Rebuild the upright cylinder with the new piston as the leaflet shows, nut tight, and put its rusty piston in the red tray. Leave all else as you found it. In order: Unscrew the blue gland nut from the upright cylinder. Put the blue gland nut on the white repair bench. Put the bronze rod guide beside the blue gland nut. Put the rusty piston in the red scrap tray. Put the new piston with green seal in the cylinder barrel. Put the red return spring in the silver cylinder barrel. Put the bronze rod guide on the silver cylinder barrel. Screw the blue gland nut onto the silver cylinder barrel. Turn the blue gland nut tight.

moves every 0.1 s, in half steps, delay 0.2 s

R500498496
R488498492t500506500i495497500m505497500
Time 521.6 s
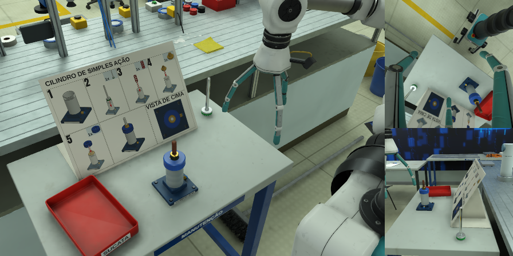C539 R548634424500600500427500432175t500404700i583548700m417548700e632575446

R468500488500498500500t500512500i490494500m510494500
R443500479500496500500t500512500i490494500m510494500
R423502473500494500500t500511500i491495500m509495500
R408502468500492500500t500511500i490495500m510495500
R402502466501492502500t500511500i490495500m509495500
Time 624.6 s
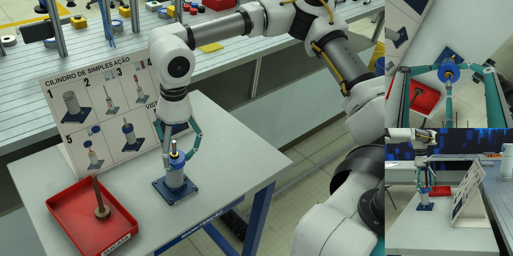C539 R493657406500600500562500421050t500469698i526516699m472517699e571574446

R498498496500648500500
R498498496500640500500
R497498497500602500500e501474487
R497498497500560500500
Ri446471472m551464472
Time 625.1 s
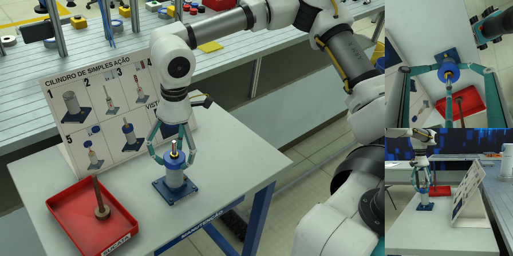C539 R493657406500600500465500407050t500469698i526516699m472517699e571568443

hold
hold
hold
hold
R497498497502498499500t500522494i471485490m528480490
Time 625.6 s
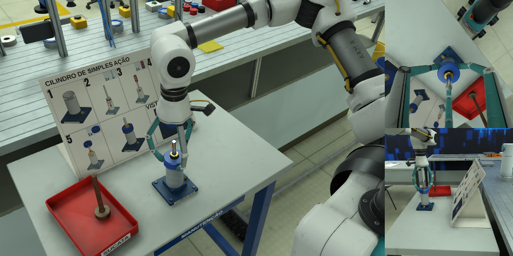C539 R493657406500600500441500419050t500469698i526516699m472516699e571565442

R497498497502496499500t500501500i500500501m500500501
Rt500499500i501500500m499500500
R499498498500488500500t500499500i501501500m499501500
R499498498500450500500t500499500i501501500m499501500
R499498498500408500500t500499500i501501500m498501500
R499498498500374500500t500498500i502501500m498502500
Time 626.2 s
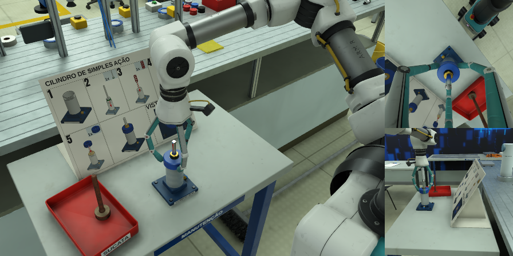C539 R493657406500600500443500418055t500465698i529516699m470517699e571565442

R501498497500360500500m498501500
R501498497501356502500e505534517
R501498497501354502500t500501500i501501500
R501498497502352499500t500500501i502501500
R499498498502352499500t500499501i502501500m499501500
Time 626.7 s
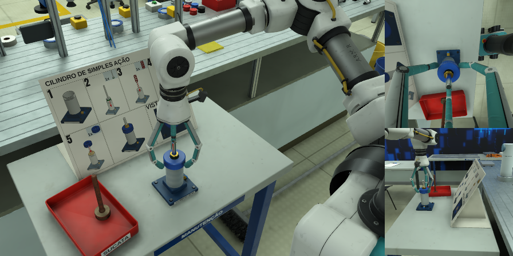C539 R492657406500600500518500402060t500463698i531518699m468518699e571571445

R499498498502352499500e501530513
R498498496500354500500t500499500
R501498497500354500500t500499500i501500500
R500498496500352500500
R501498497500352500500e500528511
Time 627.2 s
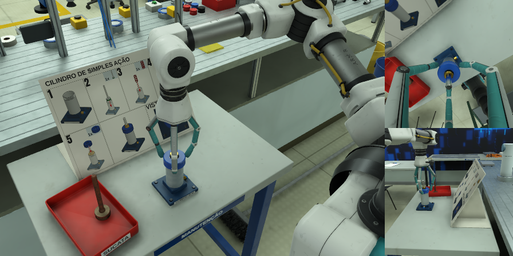C539 R492657406500600500593500464063t500462699i533519699m467519699e571577447

R499498498500352500500
R501498497500354500500
R498498496500354500500e501522506
R501498497500352500500
R500498496500352500500
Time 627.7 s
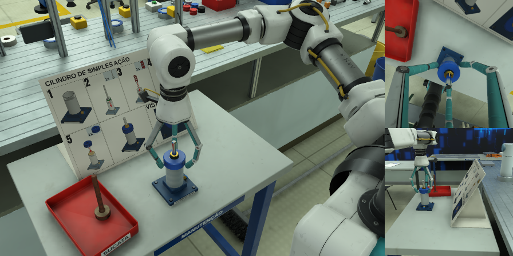C539 R492657406500600500579500561063t500462699i533519699m467519699e570583449

R500498496500352500500
R499498498500352500500
R499498498500352500500e500518504
R501498497501352502500
R501498497501354502500
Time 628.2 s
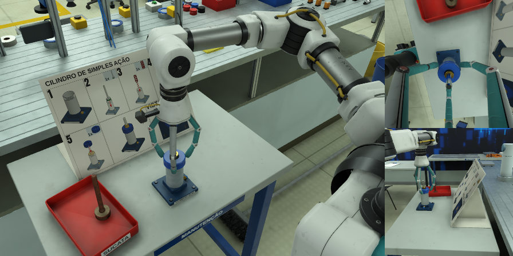C539 R492657406500600500488500599063t500462699i533519699m467519699e569587450

R501496497502354499500
R498498496502354499500
R498498496502360499500t500502500i498499500m502499500e499514503
R499498498500396500500t500505500i496498500m504498500
R501498497500438500500
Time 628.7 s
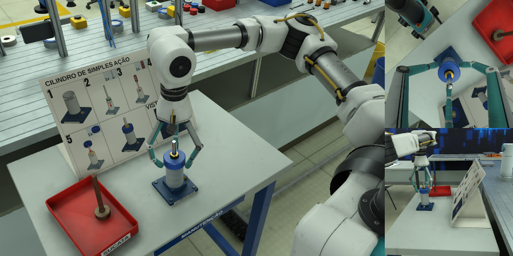C539 R493657406500600500409500542063t500462699i533519699m467519699e569591450

Rt500505500i496498500m504498500
R498498496500496500500t500505500i496497500m504497500
R498498496500542500500t500501500i499499500m501499500
R498498496500588500500t500517496i479488494m521488494
R498498496500624500500t500534489i458477483m541476483
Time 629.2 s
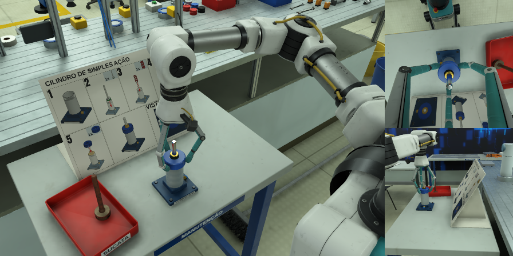C539 R493657406500600500400500497055t500467700i529517700m470517699e569592451

R499498498500640500500t500546482i445470472m554469472e504486498
R499498498500646500500t500544482
R499498498500648500500t500543483
R499496498500648500500i445471472m553468473e506482498
R497496499500648500500
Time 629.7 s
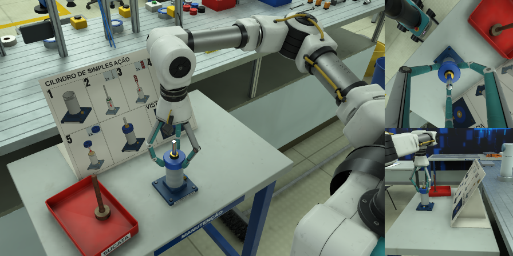C539 R493657406500600500426500568050t500470698i528515699m472516699e569590450

R499496498500650500500
R500498500500650500500e505478496
R500498500500650500500
R502498499500648500500
R502498499500648500500e507476497
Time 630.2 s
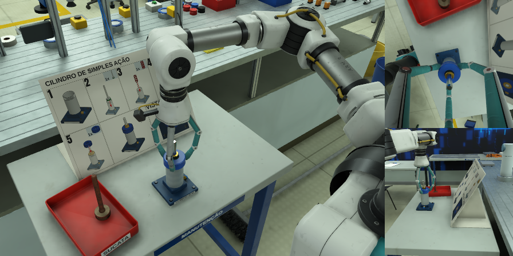C539 R492658406500600500520500598050t500470698i528516699m472516699e569586449

R502498499500648500500
R502498499500650500500
R503498497500650500500
R503498497501650502500i445471472m554469472e507478495
R503498497501648502500
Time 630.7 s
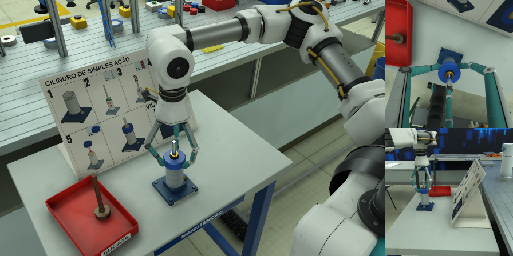C539 R492658406500600500594500533050t500470698i528516699m472516699e570581448

R503498497500648500500e508470492
R503498497500648500500
R502498495500650500500
R502498495501650502500
R502498495501650502500e507472491
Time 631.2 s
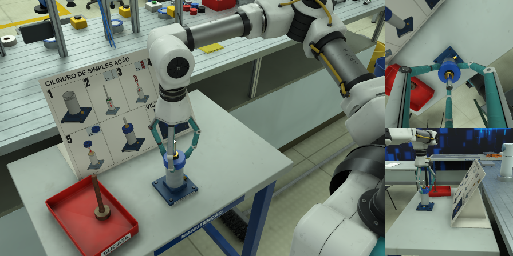C539 R492658406500600500576500436050t500470698i528516699m472516699e571576447

R501498493501648502500
R499498494500648500500t500541484i444472471e502464484
R499498494500640500500
R499498494500602500500
R498498494500560500500
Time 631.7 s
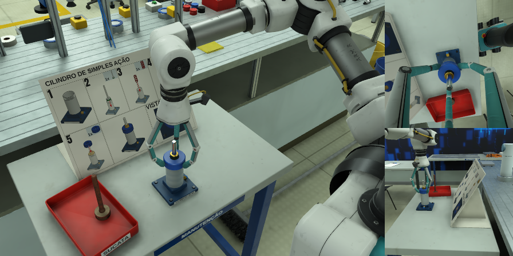C539 R493658406500600500484500401050t500470698i527516699m472516699e571569444

hold
hold
Ri445472472m555470472
hold
R498498494
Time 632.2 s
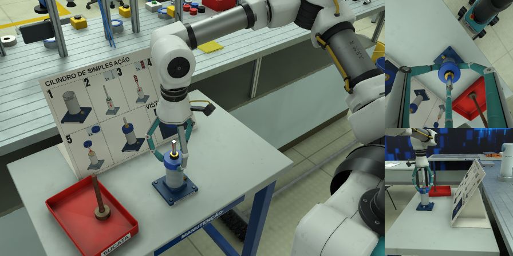C539 R493658406500600500442500419050t500470698i527516699m472516699e571566443

R498498494502498499500t500521494i470485490m530484490
R498498494502496499500t500499500i500500501m500500501
Ri501500500m499500500
R498498496500496500500t500499500i501501500m499501500
R498498496500472500500t500500499i501501500m499501500
R498498496500428500500t500499500i501502500m498502500
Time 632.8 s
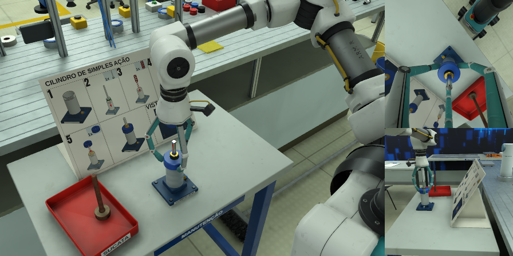C539 R493658406500600500442500419054t500467698i529517699m470516699e571566442

R500498496500390500500t500498500i502502500m498502500
R501498497500366500500
R501498497500358500500e503534516
R499498498501354502500
R499498498503354501500i501500500
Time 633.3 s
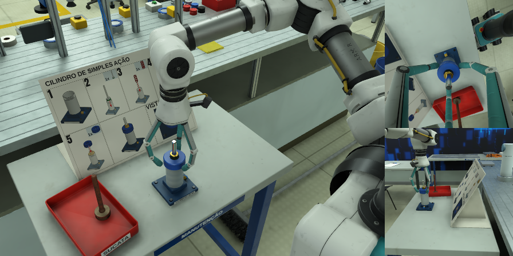C539 R492658406500600500488500401060t500464698i531519699m468519699e571570444

R501498497502352499500t500499501
R501498497502352499500t500498501i501500500m499500500e498532512
R501498497500352500500i501500500
R499498498500354500500
R500498496500354500500e499526507
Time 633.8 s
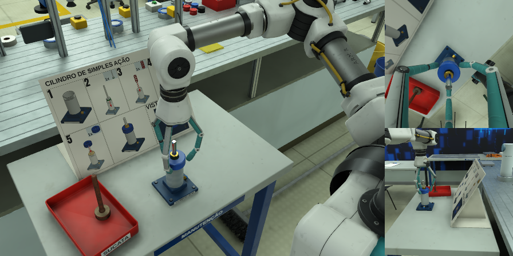C539 R492658406500600500578500438062t500463699i532519699m468519699e571576447

R499498498500352500500
R500498496500352500500
R501498497500352500500t500499500
R499498498500352500500e501522506
R499498498500352500500
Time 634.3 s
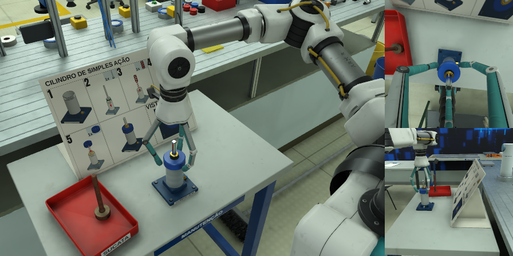C539 R492658406500600500594500535063t500462699i533519699m467519699e570582448

R501496497500354500500
R500498496500354500500
R499498498501354502500
R500498496500352500500e500518504
R500498496500352500500
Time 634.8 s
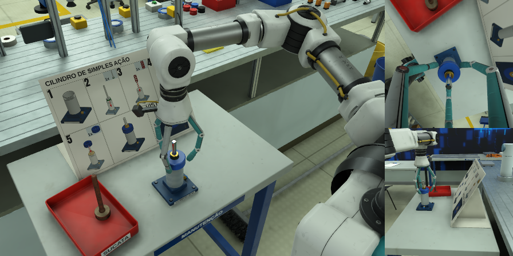C539 R493658406500600500519500598063t500462699i533519699m467519699e570586450

R499498498502352499500
R499498498502352499500
R501498497500352500500
R500498496500352500500e502520506
R501498497500376500500t500504500i496498500m504498500
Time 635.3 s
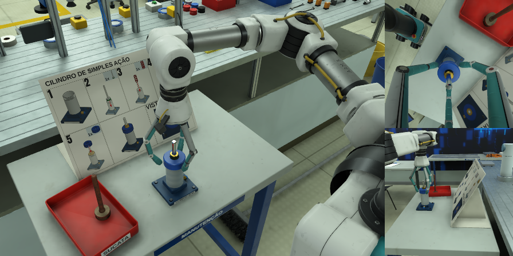C539 R492658406500600500426500567063t500462699i533519699m467519699e569590450

R499498498500420500500
R499496498500460500500t500504500i496498500m504498500
R498498496500482500500t500504500i496497500m504498500
R500498496502518499500t500504500i500499500m504498500
R500498496502566499500t500507499i491494498m509495498
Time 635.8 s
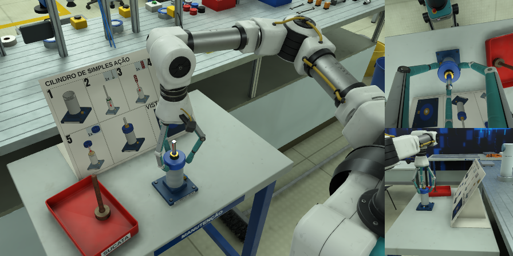C539 R492658406500600500400500499056t500465699i530518699m470517699e569593451

R500498496500608500500t500524493i470482489m530483489e506486499
R500498496500632500500t500540486i450472477m548471477
R500498496500644500500t500544483i445469472m553468472
R498498496500648500500
R499498498500648500500t500542484i447467472e506486499
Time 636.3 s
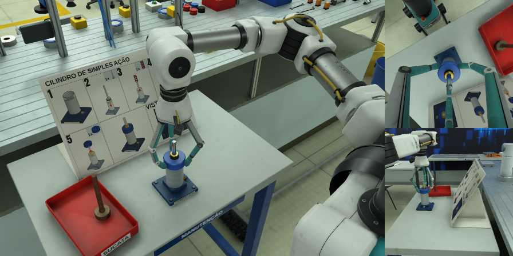C539 R493658406500600500409500543051t500469698i527517699m473516699e569591450

R499498498501648502500
R499498498500648500500
R499498498500650500500e508482499
R499498498500650500500
R499498498500650500500
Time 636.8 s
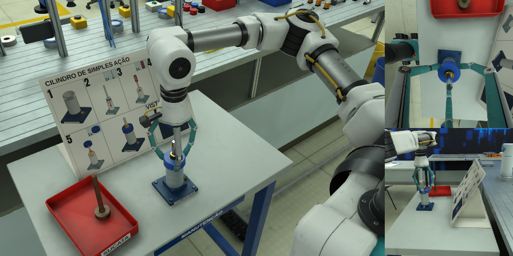C539 R493658406500600500489500599050t500469698i527517699m473516699e569588450

R499498498500648500500e507478497
R499498498500648500500
R501498497500648500500
R501498497500650500500
R501498497501650502500e509476496
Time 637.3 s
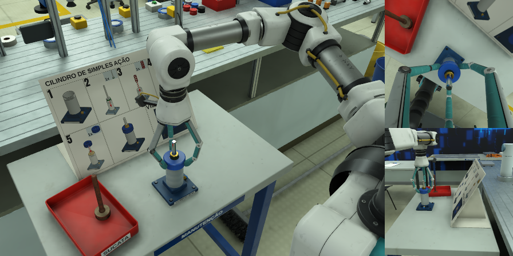C539 R492658406500600500580500560050t500469698i527517699m473516699e570583449

R501498497501648502500
R501498497500648500500
R501498497500648500500e505472491
R501498497500650500500
R501498497500650500500
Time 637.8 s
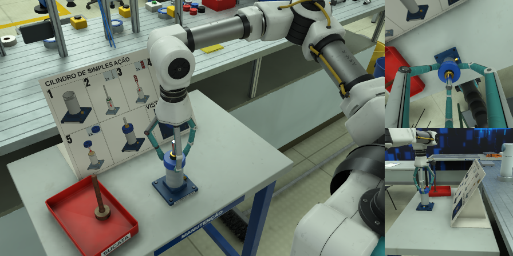C539 R492658406500600500592500462050t500469698i527517699m473516698e571578448

R501498497500650500500
R500498496500648500500e503468488
R500498496500648500500
R500498496500648500500
R500498496500624500500
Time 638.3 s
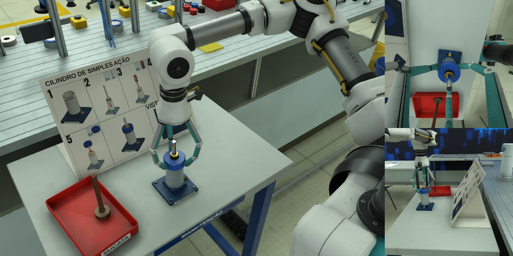C539 R492658406500600500514500401050t500469698i527517699m473516698e571572445

R500498496500580500500
hold
hold
hold
hold
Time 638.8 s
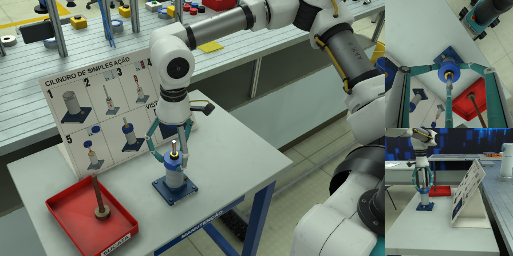C539 R493658406500600500444500417050t500469698i527517699m473516698e571567443

hold
Rt500532490i459474482m542476482
R500498496502498499500t500511497i485491496m515491496
R500498496502496499500t500499500i501500500m499500500
R500498496502488499500t500499500i501501500m499501500
R500498496500452500500t500499500i502501500m499501500
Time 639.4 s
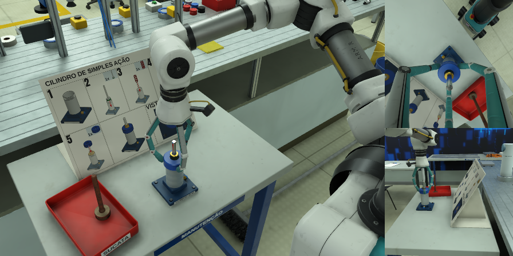C539 R493658406500600500442500418052t500468698i527517699m472516699e571567443

R498498496500408500500t500499500i502501500m499501500
R499498498500376500500t500498500i502501500m499502500e503532516
R499498498500360500500
R499498498500356500500m499501500
R501498497500354500500t500499500i502500500m498500500e502532514
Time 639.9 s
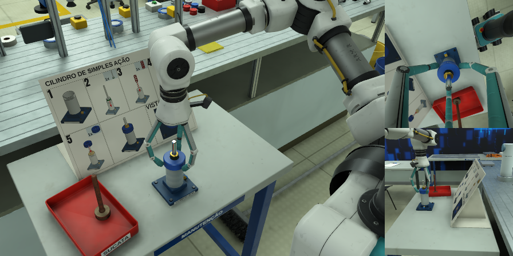C539 R492658406500600500488500401058t500464698i530519699m469518699e571570444

R499498498500354500500t500499501
R501498497501354502500t500498501
R500498496501352502500i501500501m499501501
R501498497502352499500e500528511
R498498496502352499500
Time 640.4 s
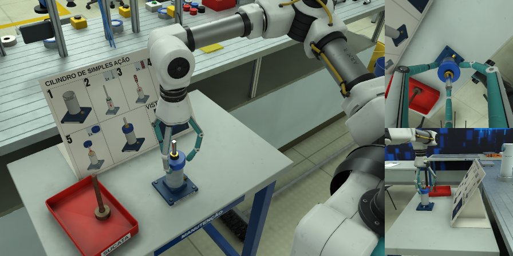C539 R492658406500600500578500437062t500462699i532519699m468518699e571576447

R499498498502352499500
R498498496500352500500
R501498497500354500500e504526509
R501498497500354500500
R501498497500352500500
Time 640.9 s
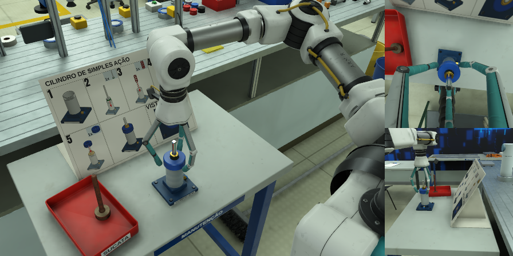C539 R492658406500600500594500535063t500462699i533519700m467519700e570582448

R501498497500352500500e501524506
R499498498500352500500
R499498498500354500500
R498498496500354500500e502518506
R500498496500352500500
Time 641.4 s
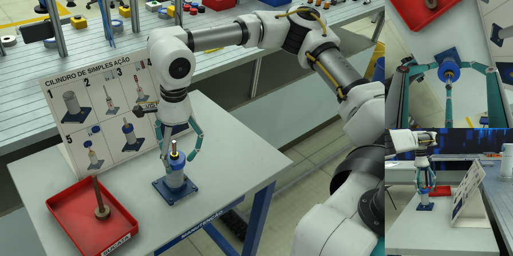C539 R493658406500600500519500598063t500462699i533519700m467519700e570586450

R501498497502352499500
R501496497502352499500
R499498498502352499500
R498498496500352500500e502516504
R498498496500360500500t500502500i497498500m503498500
